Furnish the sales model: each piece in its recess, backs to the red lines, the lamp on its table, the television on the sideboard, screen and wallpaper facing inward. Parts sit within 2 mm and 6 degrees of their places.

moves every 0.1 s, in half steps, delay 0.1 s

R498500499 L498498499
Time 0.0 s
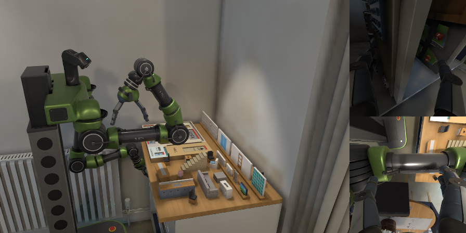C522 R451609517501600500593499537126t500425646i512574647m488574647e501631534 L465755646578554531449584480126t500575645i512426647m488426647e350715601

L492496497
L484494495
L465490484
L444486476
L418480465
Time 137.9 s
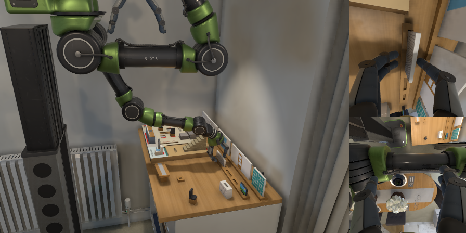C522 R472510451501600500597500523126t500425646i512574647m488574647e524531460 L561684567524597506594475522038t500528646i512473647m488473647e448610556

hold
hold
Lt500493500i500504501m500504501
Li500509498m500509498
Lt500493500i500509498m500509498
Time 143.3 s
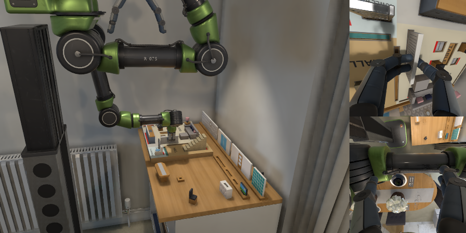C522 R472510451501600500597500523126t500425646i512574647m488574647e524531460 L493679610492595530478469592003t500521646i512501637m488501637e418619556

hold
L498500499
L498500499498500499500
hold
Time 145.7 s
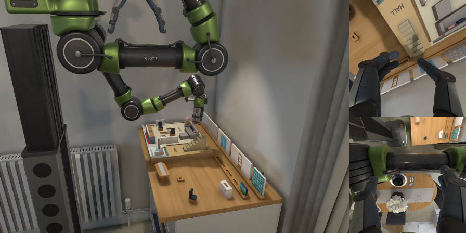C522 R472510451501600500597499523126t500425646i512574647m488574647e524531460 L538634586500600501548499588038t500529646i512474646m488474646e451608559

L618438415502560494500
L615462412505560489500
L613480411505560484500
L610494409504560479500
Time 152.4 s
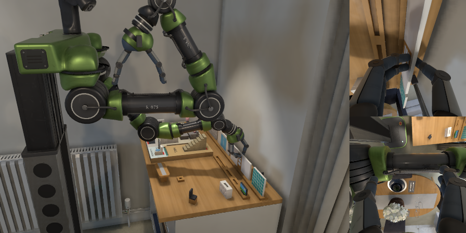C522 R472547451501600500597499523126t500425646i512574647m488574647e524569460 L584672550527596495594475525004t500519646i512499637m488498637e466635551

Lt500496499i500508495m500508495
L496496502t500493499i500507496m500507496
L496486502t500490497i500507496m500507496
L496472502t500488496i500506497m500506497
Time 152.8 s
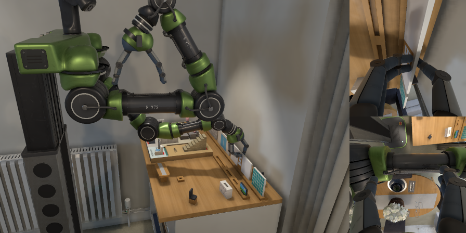C522 R472547451501600500597500523126t500425646i512574647m488574647e524569460 L584671550527596496594475525002t500521647i512502635m488502635e466635551

L490446508500494500500
L479424517500486500500
L455406535501472498500
L433400552501460498500
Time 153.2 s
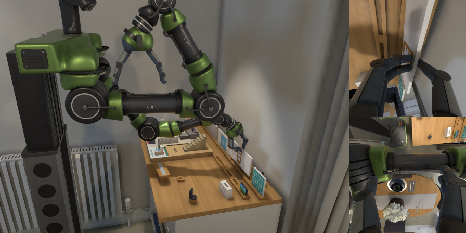C522 R472547451500600500597500523126t500425646i512574647m488574647e524569460 L581661553527596497592475532002t500521647i512502635m488502635e466635552

L411398571501444498500
L395400584501432498500
L385410595501424498500
L382424597503422499500
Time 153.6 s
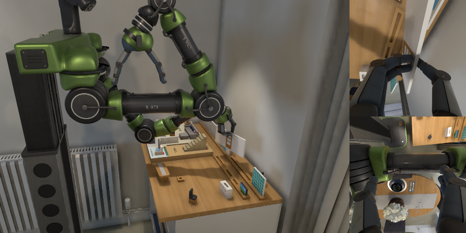C522 R472547451501600500597500523126t500425646i512574647m488574647e524569460 L565644566528596508574473562002t500521647i512502635m488502635e461639552

L381448599503420499500
L380470596503420499500t500494498i500506498m500506498
L381490599503420499500t500492497
L381496599504420501500t500490496
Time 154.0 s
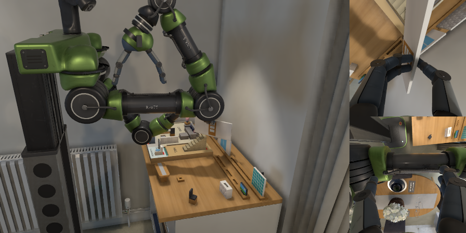C522 R472547451500600500597500523126t500425646i512574647m488574647e524569460 L545637583523595521538472588002t500522647i512503636m488503636e457642555

L381500599503422502500t500487496i500506497m500506497
L384502596503422502500i500507496m500507496
L394516589503430502500i500508495m500508495
L409530577503438502500
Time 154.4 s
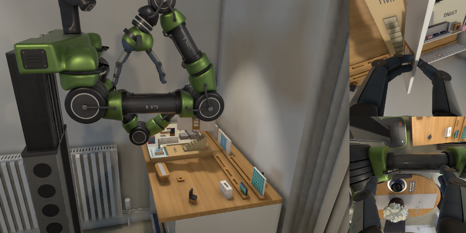C522 R472547451501600500597500523126t500425646i512574647m488574647e524569460 L526638600511595530497471596001t500522647i512503636m488503636e453644559

L432548556503454502500
L453564539503468502500
L475576520502484501500
L487580508
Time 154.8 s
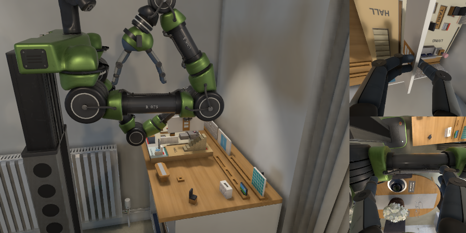C522 R472547451501600500597500523126t500425646i512574647m488574647e524569460 L516648608503595533476469592001t500522647i512503636m488503636e447647561

L494576501
L497568498
L497552498
L498532499
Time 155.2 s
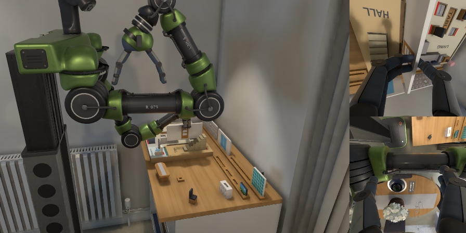C522 R472547451501600500597499523126t500425646i512574647m488574647e524569460 L516661608503594533475469592001t500522647i512503636m488503636e441650560

L497516501
hold
hold
L498498499
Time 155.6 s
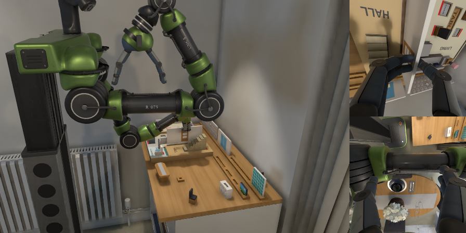C522 R472547451501600500597500523126t500425646i512574647m488574647e524569460 L516663608503595533475469592001t500522647i512503636m488503636e440650560

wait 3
L499500497497500501500
L501504496
L501508496497498501500
L499512497
L498512499
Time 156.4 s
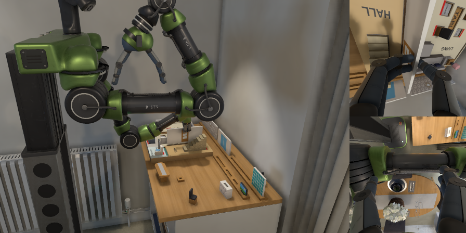C522 R472547451501600500597500523126t500425646i512574647m488574647e524569460 L516664607503595531475470592001t500522647i512503636m488503636e441650560

L498512499
L498512499
L498510499
hold
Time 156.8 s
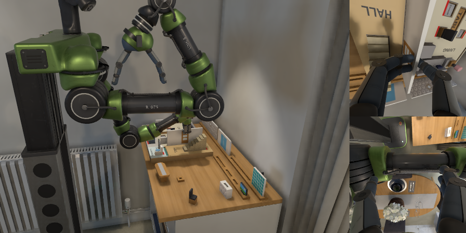C522 R472547451501600500597500523126t500425646i512574647m488574647e524569460 L516666607502595531475470592001t500522647i512503636m488503636e440650560

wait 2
Lt500490497i500506496m500506496
L497494501t500497499i500502499m500502499
L497492501t500501500i500499500m500499500
L498488499t500502500i500498501m500498501
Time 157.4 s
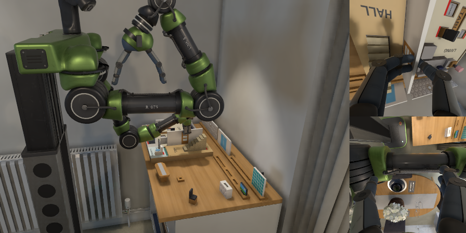C522 R472547451501600500597499523126t500425646i512574647m488574647e524569460 L516667607502595531475470592002t500523647i512503636m488503636e440650560

L498484499t500503500i500496501m500496501
L499478497498502499500t500504500i500496501m500496501
L502464489493506500500t500510499i500480507m500480507
L507450478486510503500t500511498i500474508m500474508
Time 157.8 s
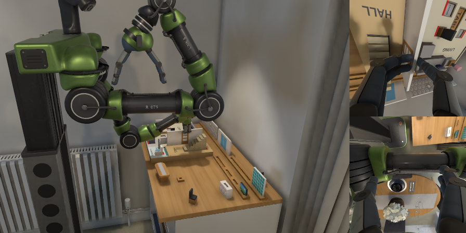C522 R472547451501600500597499523126t500425646i512574647m488574647e524569460 L516664607503595531475471592010t500527647i512499637m488499637e441650560

L516452453479520503500t500508499i500473508m500473508
L528466428473530504500t500503499i500481504m500481504
L538484398471542507500i500489502m500489502
L548492379472550510500i500494501m500494501
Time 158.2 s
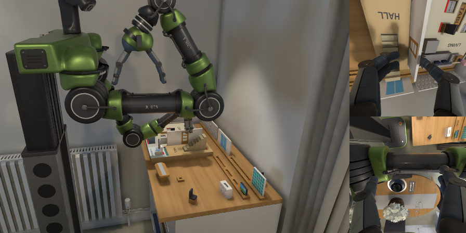C522 R472547451501600500597500523126t500425646i512574647m488574647e524569460 L520657598504598518488482598047t500535646i512471646m488471646e446648559

L553496365475556510500
L555498361480558509500i500498500
L553498360484558506500m500499500
L554500359490558505500i500499500
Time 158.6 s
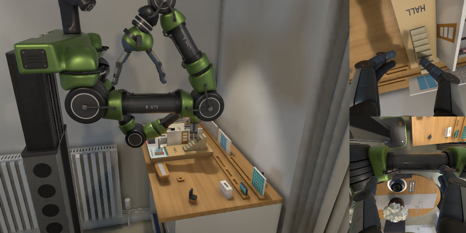C522 R472547451501600500597500523126t500425646i512574647m488574647e524569460 L530657572501600503525497597051t500535645i512467646m488467647e451646554

L554500359493558503500
L554498359497558501500
L554500359499558497500
L554506359501556496500
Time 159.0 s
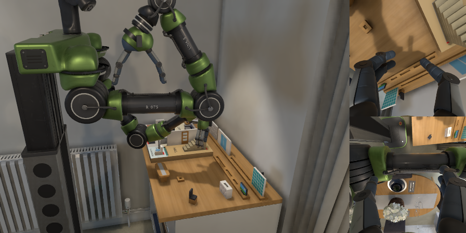C522 R472547451501600500597499523126t500425646i512574647m488574647e524569460 L539657551499600500553500585052t500535645i512466646m488466647e455643545

L553522358502558494500
L553536358503558492500
L551556359504558491500
L551568364504556491500
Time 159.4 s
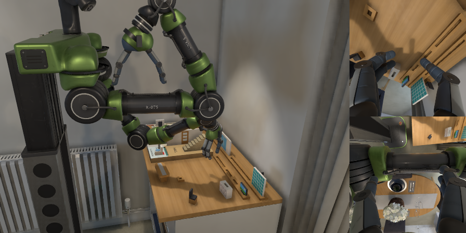C522 R472547451501600500597499523126t500425646i512574647m488574647e524569460 L548661527502600502578497562052t500535645i512466646m488466647e457640537

L547572378504550491500
L540566395504544491500
L529550423502532489500
L518536450501522491500
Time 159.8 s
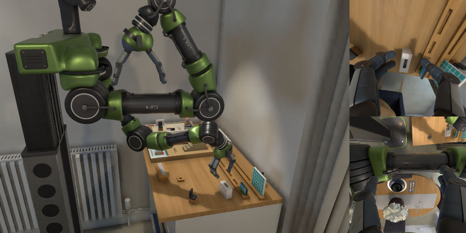C522 R472547450501600500597499523126t500425646i512574647m488574647e524569460 L556672506507600504593492537052t500535645i512466646m488466647e458638530

L508518477
hold
hold
hold
